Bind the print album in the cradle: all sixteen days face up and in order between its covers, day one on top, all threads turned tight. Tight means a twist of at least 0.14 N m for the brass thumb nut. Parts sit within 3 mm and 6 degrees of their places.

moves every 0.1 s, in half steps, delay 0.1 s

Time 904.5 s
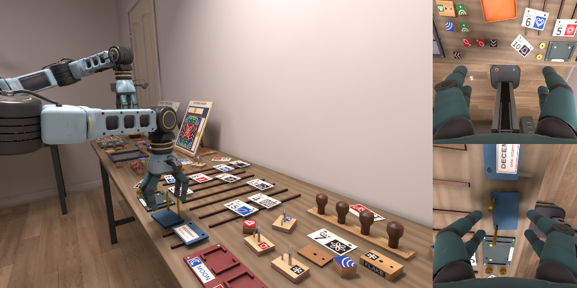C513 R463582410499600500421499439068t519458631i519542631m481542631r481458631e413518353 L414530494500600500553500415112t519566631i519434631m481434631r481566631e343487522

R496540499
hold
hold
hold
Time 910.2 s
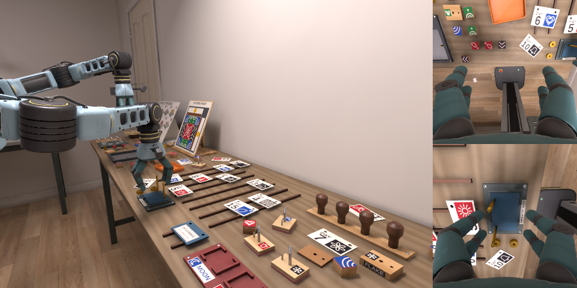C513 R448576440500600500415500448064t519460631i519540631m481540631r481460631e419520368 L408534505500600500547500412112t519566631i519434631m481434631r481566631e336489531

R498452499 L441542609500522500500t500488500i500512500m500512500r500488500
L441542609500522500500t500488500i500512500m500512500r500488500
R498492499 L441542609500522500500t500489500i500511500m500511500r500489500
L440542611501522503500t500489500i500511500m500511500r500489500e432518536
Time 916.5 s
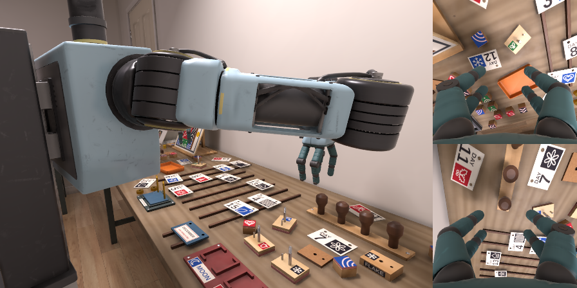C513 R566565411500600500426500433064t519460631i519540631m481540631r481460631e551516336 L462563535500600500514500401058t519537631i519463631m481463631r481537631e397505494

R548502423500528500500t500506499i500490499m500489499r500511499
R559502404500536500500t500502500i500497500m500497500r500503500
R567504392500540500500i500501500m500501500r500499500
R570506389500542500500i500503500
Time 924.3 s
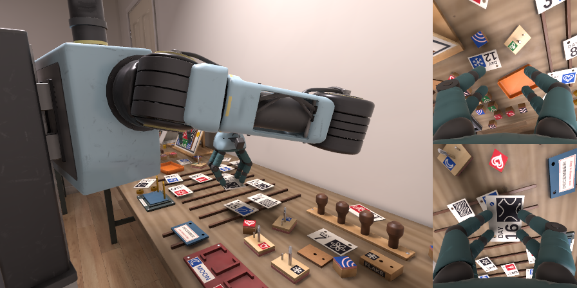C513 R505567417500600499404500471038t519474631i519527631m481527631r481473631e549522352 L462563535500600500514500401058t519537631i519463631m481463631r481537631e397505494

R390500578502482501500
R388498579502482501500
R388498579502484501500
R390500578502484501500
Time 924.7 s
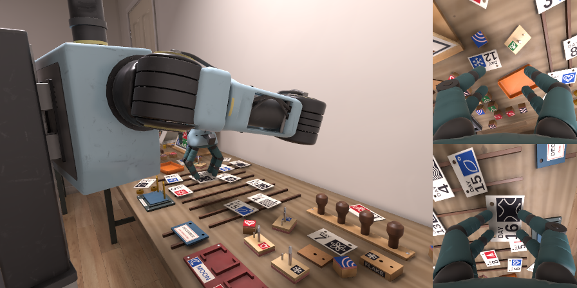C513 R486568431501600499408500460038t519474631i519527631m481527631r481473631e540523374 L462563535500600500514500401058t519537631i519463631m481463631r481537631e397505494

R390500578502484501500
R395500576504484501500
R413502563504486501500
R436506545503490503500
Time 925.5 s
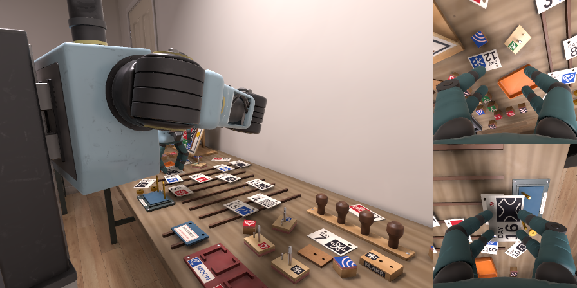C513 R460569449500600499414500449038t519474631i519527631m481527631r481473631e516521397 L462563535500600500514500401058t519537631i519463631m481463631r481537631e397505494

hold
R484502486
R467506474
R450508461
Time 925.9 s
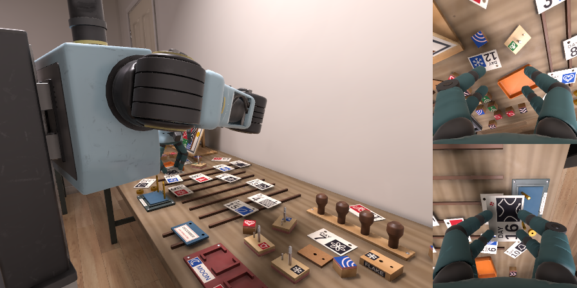C513 R459569449500600500414500448038t519474631i519527631m481527631r481473631e516521397 L462563535500600500514500401058t519537631i519463631m481463631r481537631e397505494

R441510456500498500500
R444508459
R454508467
R471504479
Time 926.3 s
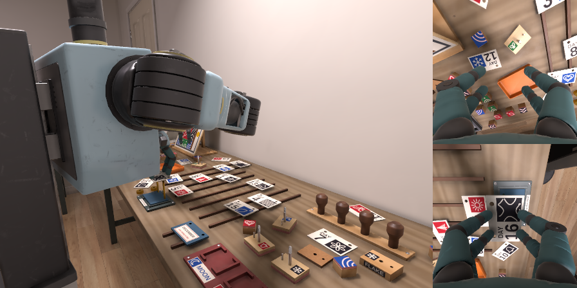C513 R450571442500600500415500448038t519474631i519527631m481527631r481473631e513523399 L462563535500600500514500401058t519537631i519463631m481463631r481537631e397505494

hold
hold
hold
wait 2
R502500494
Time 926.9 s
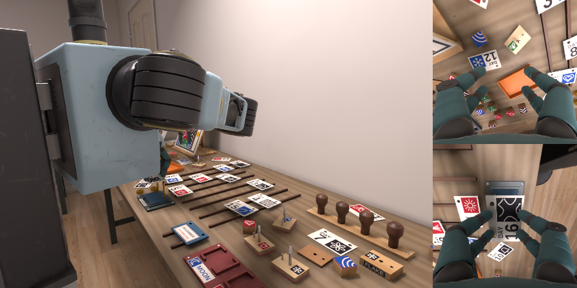C513 R447571440500600500415500448038t519474631i519527631m481527631r481473631e511523399 L462563535500600500514500401058t519537631i519463631m481463631r481537631e397505494

hold
R502500494
hold
hold
hold
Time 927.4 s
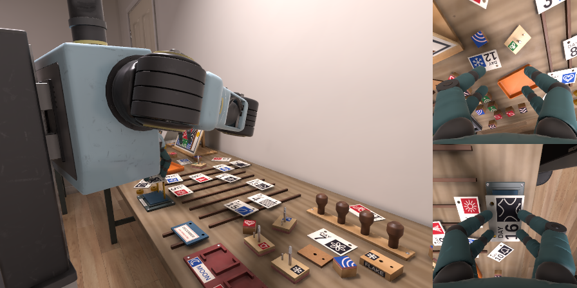C513 R448571440500600500415500448038t519474631i519527631m481527631r481473631e512523399 L462563535500600500514500401058t519537631i519463631m481463631r481537631e397505494

R501504496
R501508496
R501512496
R499512497
R499514497
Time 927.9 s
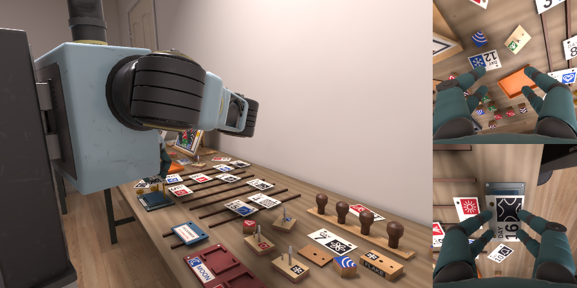C513 R448573440500600500415500448038t519474631i519527631m481527631r481473631e512524399 L462563535500600500514500401058t519537631i519463631m481463631r481537631e397505494

R501512498
hold
hold
hold
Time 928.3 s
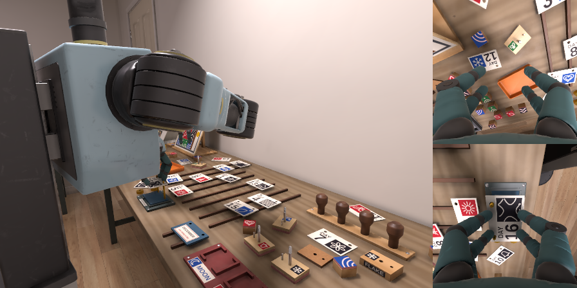C513 R448575440500600500415500448038t519474631i519527631m481527631r481473631e512525399 L462563535500600500514500401058t519537631i519463631m481463631r481537631e397505494

R499522496
R499546496
R499562496
R501560498
R501542498t500502499i500495499m500495499r500505499
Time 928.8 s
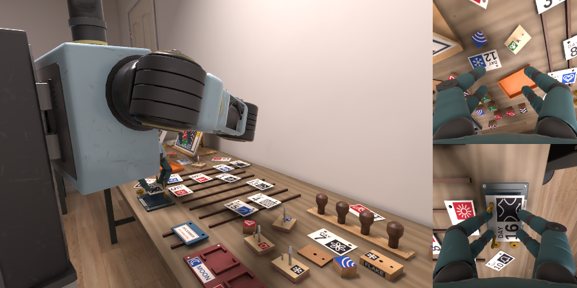C513 R448581440500600499415500448038t519474631i519527631m481527631r481473631e511527398 L462563535500600500514500401058t519537631i519463631m481463631r481537631e397505494

R501524498t500496500i500503500m500503500r500497500
Rt500491500i500508500m500508500r500491500
Rt500490500i500509500m500509500r500490500
Rt500493500
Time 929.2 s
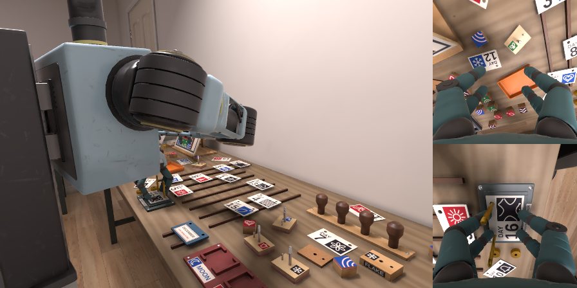C513 R448587440500600499415500448042t519470631i519529631m481529631r481471631e511529398 L462563535500600500514500401058t519537631i519463631m481463631r481537631e397505494

Rr500496500
hold
R499494496
R499472496
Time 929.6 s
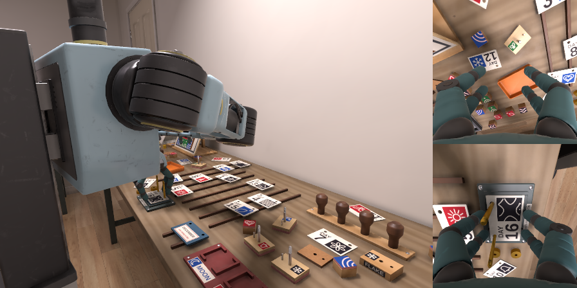C513 R448587440500600500415500448056t519464631i519536631m481536631r481464631e511529398 L462563535500600500514500401058t519537631i519463631m481463631r481537631e397505494

R501442496500498500500
R506408496500494500500e506468506
R518394491500486500500t500494500i500506500m500506500r500494500e516464501
R553414480500462500500t500482500i500518500m500518500r500482500
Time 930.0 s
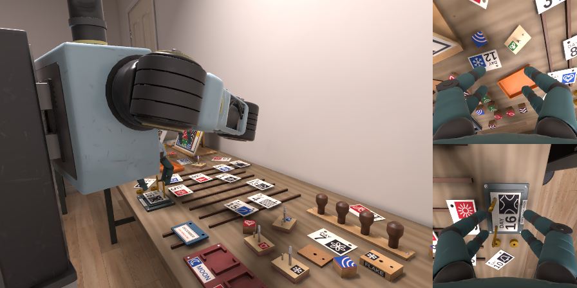C513 R448576440500600500416500446056t519464631i519536631m481536631r481464631e512526398 L462563535500600500514500401058t519537631i519463631m481463631r481537631e397505494

R592450468500436500500t500482500i500519500m500519500r500481500
R619482461500418500500
R630496456500410500500
R630502454498406499500
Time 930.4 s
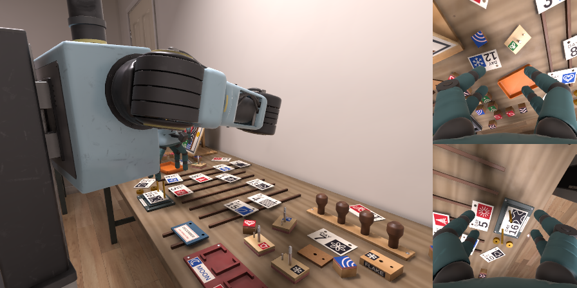C513 R464567435500600500441500419092t519446631i519554631m481554631r481446631e523521392 L462563535500600500514500401058t519537631i519463631m481463631r481537631e397505494

R630504454499406497500
R630504454499406497500
R632506455501406498500
R632506455498406499500
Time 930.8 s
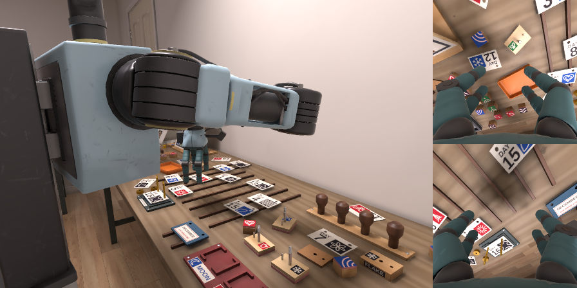C513 R486568428500600500493500400094t519445631i519555631m481555631r481445631e539519377 L462563535500600500514500401058t519537631i519463631m481463631r481537631e397505494

R630508456499408497500
R618526459499414497500
R604546464501426498500
R568562475500448500500
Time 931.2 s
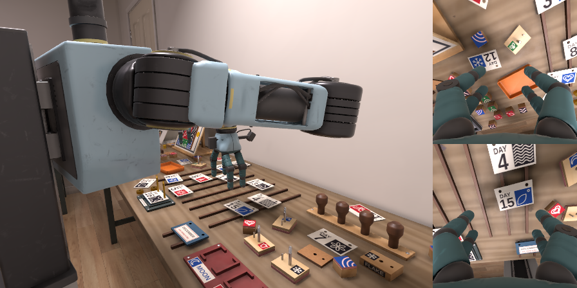C513 R508571421500600500545500411094t519445631i519555631m481555631r481445631e548517358 L462563535500600500514500401058t519537631i519463631m481463631r481537631e397505494

R537562485
R513544494501490498500
hold
hold
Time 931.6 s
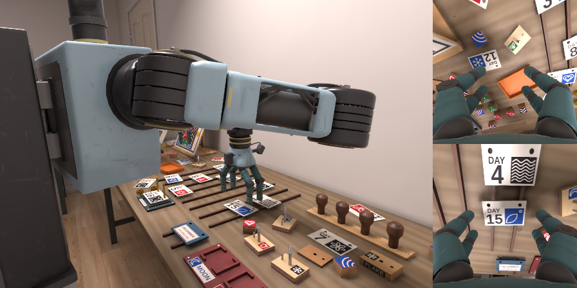C513 R515580419500600500560500420094t519445631i519555631m481555631r481445631e550520351 L462563535500600500514500401058t519537631i519463631m481463631r481537631e397505494

hold
R499498497500500500500
R499502497
R500518500
R500538500
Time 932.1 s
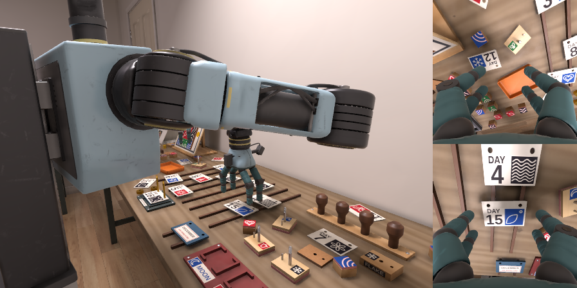C513 R515581419500600500560500420094t519445631i519555631m481555631r481445631e549520351 L462563535500600500514500401058t519537631i519463631m481463631r481537631e397505494

R500552500
R499556497
R499540497
R499524496t500505500i500495500m500495500r500505500
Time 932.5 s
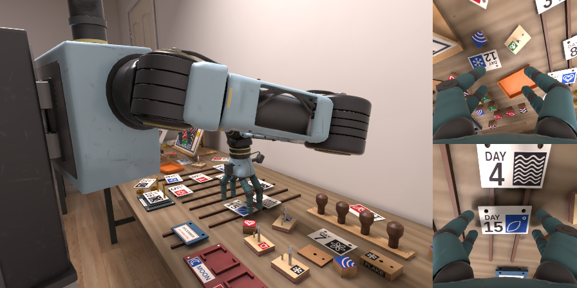C513 R515588420500600500560500420094t519445631i519555631m481555631r481445631e549524352 L462563535500600500514500401058t519537631i519463631m481463631r481537631e397505494

hold
R501502498t500505500i500495500r500505500
Rt500501500i500499500m500495500r500505500
Rt500503501i500496501m500496501r500504501
Rt500507501i500490501m500491501r500509501
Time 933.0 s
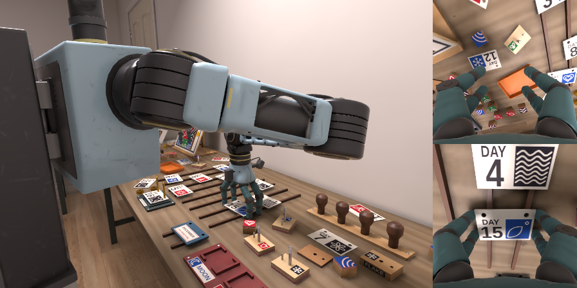C513 R515592419500600500560500420088t519449631i519553631m481552631r481449631e548525351 L462563535500600500514500401058t519537631i519463631m481463631r481537631e397505494

Rt500508501i500487501m500489501r500511501
Ri500488501r500511501
R501494498m500489501
R501474498
R496448499
R485420501500502500500
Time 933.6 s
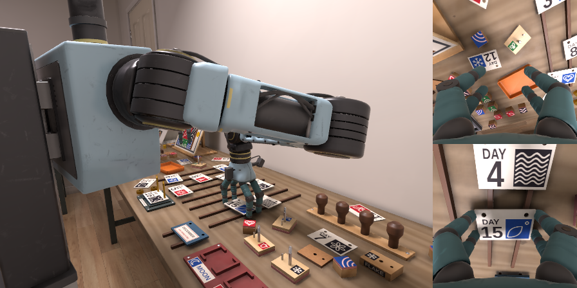C513 R515589420500600500560500420085t519450631i519551631m481551631r481449631e548525351 L462563535500600500514500401058t519537631i519463631m481463631r481537631e397505494

R468404506
R442410514
R414432521500504500500
R395460527
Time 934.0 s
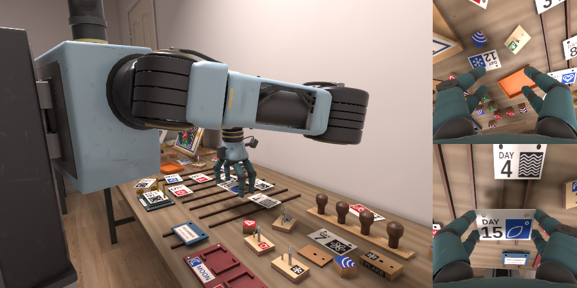C513 R509574421500600500559500420085t519450631i519551631m481551631r481449631e549519355 L462563535500600500514500401058t519537631i519463631m481463631r481537631e397505494

R383480531500506500500
R379494532
R379500532499504502500
R379500530499504502500
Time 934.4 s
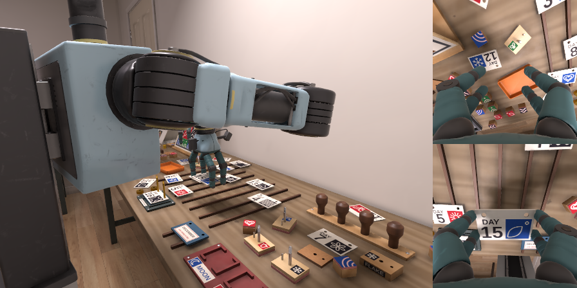C513 R489571427501600500557499418085t519450631i519551631m481551631r481449631e543519370 L462563535500600500514500401058t519537631i519463631m481463631r481537631e397505494

R379500530501506503500
R379498530502506501500
R379498530
R381498531502504501500
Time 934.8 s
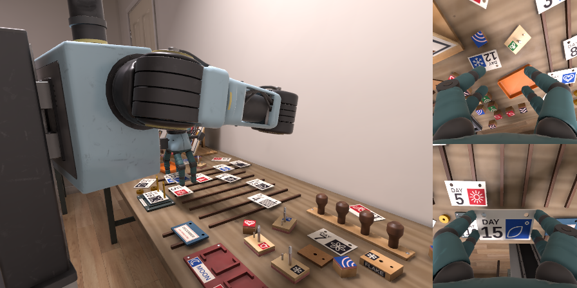C513 R468571433501600499554499416085t519450631i519551631m481551631r481449631e531520386 L462563535500600500514500401058t519537631i519463631m481463631r481537631e397505494

R386500528502504501500
R407504523502504501500
R433506517
R463506508501502503500
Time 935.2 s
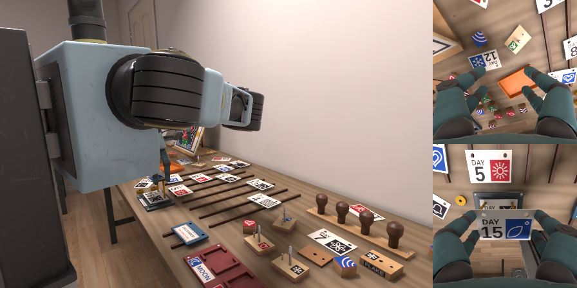C513 R449571438501600499552499415085t519450631i519551631m481551631r481449631e515520398 L462563535500600500514500401058t519537631i519463631m481463631r481537631e397505494

hold
hold
hold
hold
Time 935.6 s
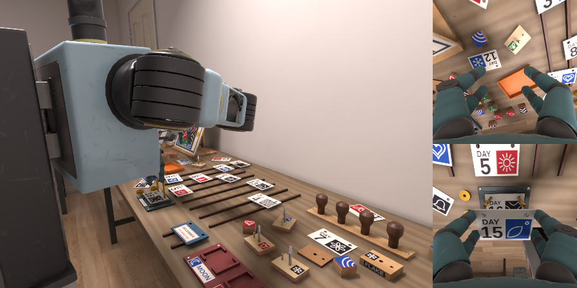C513 R446572439500600500552500414085t519450631i519551631m481551631r481449631e511521400 L462563535500600500514500401058t519537631i519463631m481463631r481537631e397505494

hold
R503502499
R506504502
R508506503
R508506503
R508508503
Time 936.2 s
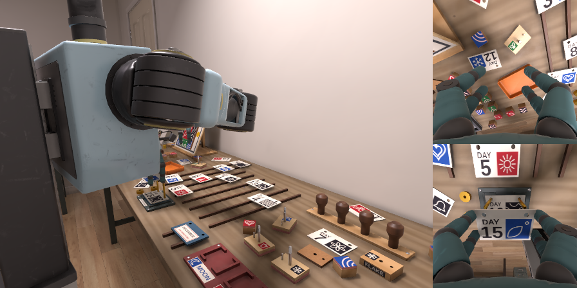C513 R446572439500600500552500415085t519450631i519551631m481551631r481449631e512521400 L462563535500600500514500401058t519537631i519463631m481463631r481537631e397505494

R506508500500498500500
R504510499
R503510499
R501512498
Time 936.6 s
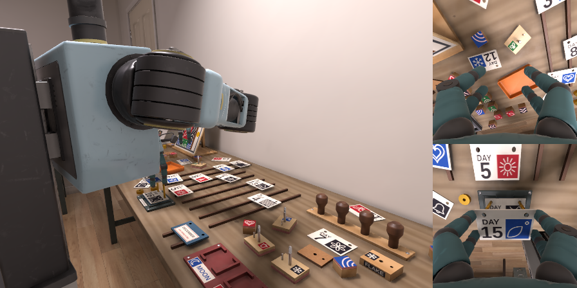C513 R448574440500600500553500415085t519450631i519551631m481551631r481449631e512521399 L462563535500600500514500401058t519537631i519463631m481463631r481537631e397505494

R501512498
R499512496
R501510496
hold
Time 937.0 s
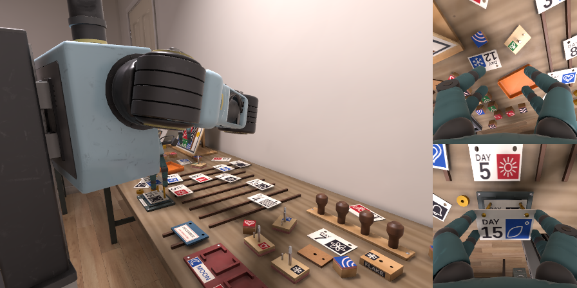C513 R448576440500600500553500415085t519450631i519551631m481551631r481449631e512522399 L462563535500600500514500401058t519537631i519463631m481463631r481537631e397505494

R501502498
R499500497
hold
hold
R499520497
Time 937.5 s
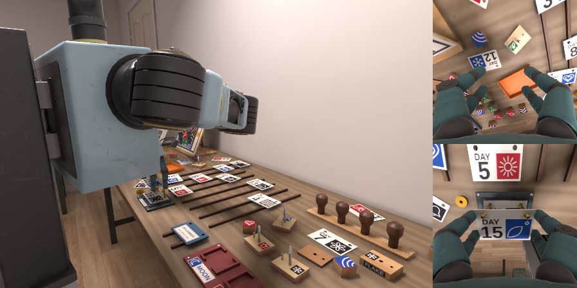C513 R448577440500600500553500415085t519450631i519551631m481551631r481449631e512523399 L462563535500600500514500401058t519537631i519463631m481463631r481537631e397505494

R501540498
R501554496
R501554496t500505500i500492501m500492501r500508501
R499540496t500502500i500497500m500497500r500503500
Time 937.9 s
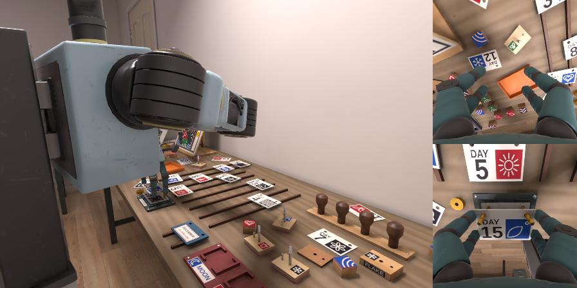C513 R448583440500600499553500415085t519450631i519551631m481551631r481449631e512525399 L462563535500600500514500401058t519537631i519463631m481463631r481537631e397505494

R499522497t500499500i500501500m500501500r500499500
Rt500497500i500503500m500503500r500497500
Rt500496500i500504500m500504500r500496500
hold
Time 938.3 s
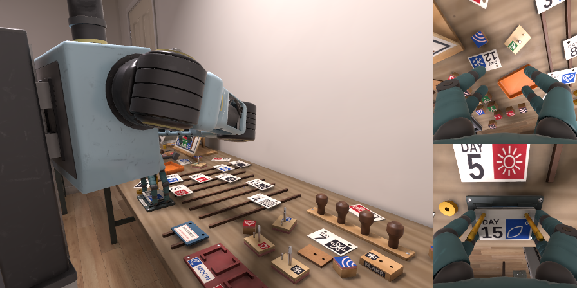C513 R448588440500600499553500415089t519448631i519553631m481553631r481448631e511527398 L462563535500600500514500401058t519537631i519463631m481463631r481537631e397505494

Ri500501500
Rt500499500
R501494498
R501470498
R501440496
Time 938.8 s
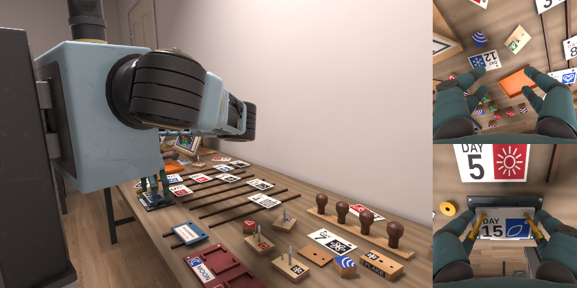C513 R448588440500600500553500415094t519445631i519555631m481555631r481445631e511527398 L462563535500600500514500401058t519537631i519463631m481463631r481537631e397505494

R503406497
R514388496
R550404496
R590436497e562478469
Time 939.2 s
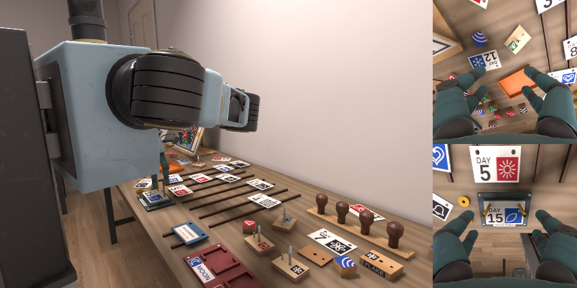C513 R449572440500600500553500415094t519445631i519555631m481556631r481445631e513521399 L462563535500600500514500401058t519537631i519463631m481463631r481537631e397505494

R624466497e582492448
R639484497
R641492496
R640494498
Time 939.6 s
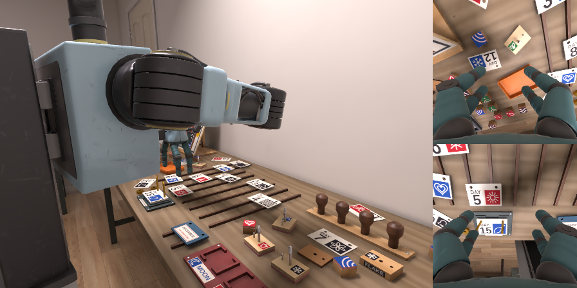C513 R470566440499600500553500415094t519445631i519555631m481556631r481445631e526518391 L462563535500600500514500401058t519537631i519463631m481463631r481537631e397505494

R639494497
R639494497501498498500
R639496497
R639496497
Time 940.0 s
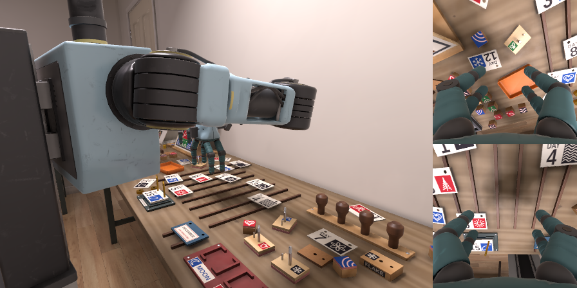C513 R494565441499600500553500415094t519445631i519555631m481556631r481445631e538517380 L462563535500600500514500401058t519537631i519463631m481463631r481537631e397505494

R640494498
R639494497
R639494497
R635494496
